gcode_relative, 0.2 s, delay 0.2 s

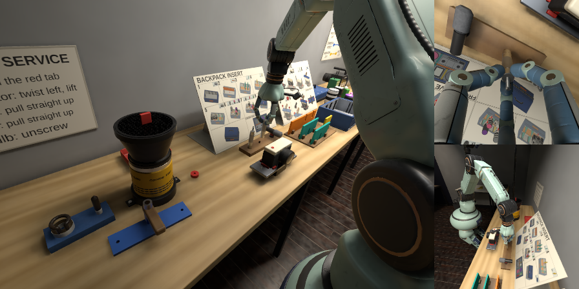R 421 -370 945, 0 0 -100, 6 100 0, 10, tips 0 -11 145, 12 7 146, -12 7 146. Base. Camera 35 284 1278, 59 -60 -53, -68 -73 7

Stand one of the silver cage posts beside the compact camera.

G91 G1 X-37.3 Y-0.3 Z7.1 A-0.1 B-0.2 C5.6 S22.8
